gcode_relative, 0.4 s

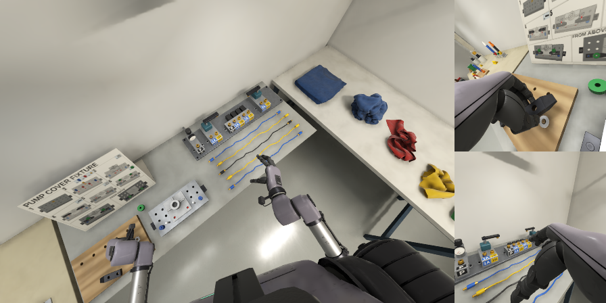R 341 -197 1090, 57 32 -75, 75 -57 33, 96, tips 15 -12 123, 26 105 124, 5 106 125, -16 106 122, -40 102 103. L 227 472 942, -1 0 -100, -22 -98 0, 22, tips 15 -27 124, 22 -65 125, 5 -65 125, -12 -42 56, -28 -39 51. Base. Camera 213 -17 1765, 35 -11 -93, -30 -95 0

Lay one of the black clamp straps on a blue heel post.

T2 G91 G1 X6.2 Y-48.4 Z7.4 A0.0 B-0.1 C-16.1 S7.6
